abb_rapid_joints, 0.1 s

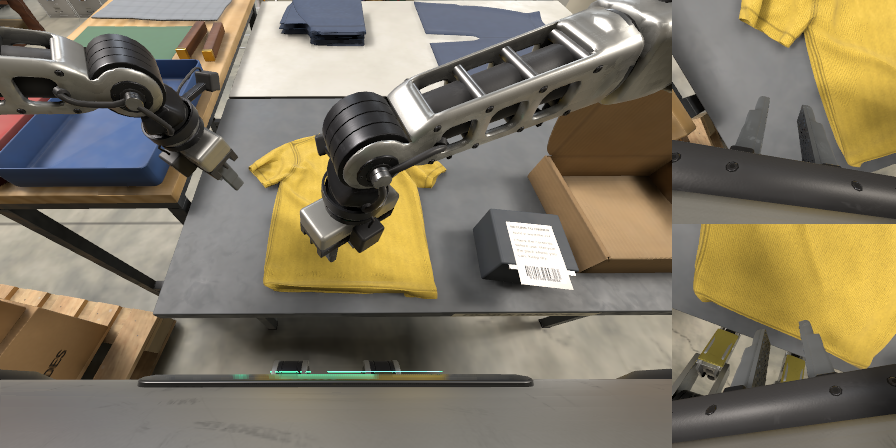R joints 95 19 -105 124 -97 73 71, 293 -9 107, 4 8 -100, 58 -82 -4, 31. L joints 105 53 -119 116 -97 59 29, 430 193 109, 20 -13 -97, -57 -82 -1, 31. Torso joints 409. Base. Head 0 58. Camera 109 0 468, 53 0 -85, 0 -100 0
T_ROB_R: MoveAbsJ [94.9,18.9,-104.5,124.0,-97.0,73.1,70.6], vmax, fine, tool0;
T_ROB_R: g_MoveTo 31.5;
T_ROB_L: MoveAbsJ [105.0,53.0,-118.6,116.4,-96.6,59.3,29.1], vmax, fine, tool0;
T_ROB_L: g_MoveTo 30.5;
Set_torso [409.2];
Set_base [0.0,0.0,0.0];
Set_head [-0.1,58.1];

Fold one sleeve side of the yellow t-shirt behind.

T_ROB_R: MoveAbsJ [93.4,11.9,-103.6,119.3,-97.0,74.5,81.0], vmax, fine, tool0;
T_ROB_L: MoveAbsJ [103.5,49.8,-117.8,111.8,-97.7,59.3,36.4], vmax, fine, tool0;
Set_head [-0.1,58.0];
